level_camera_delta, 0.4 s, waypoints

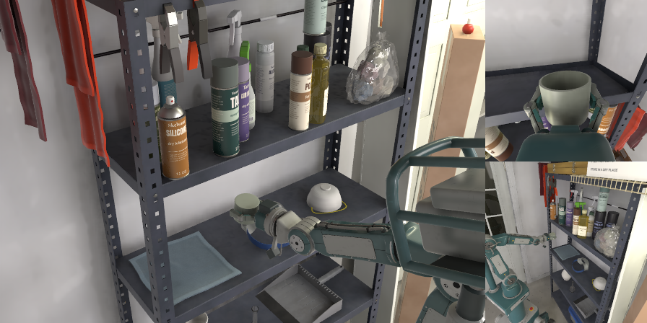R -7 771 1090, -72 8 69, -69 0 -72, 58. Base. Camera 1073, 0 51 86, 100 1 0

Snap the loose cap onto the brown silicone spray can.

R478404469504491504492 B500499500
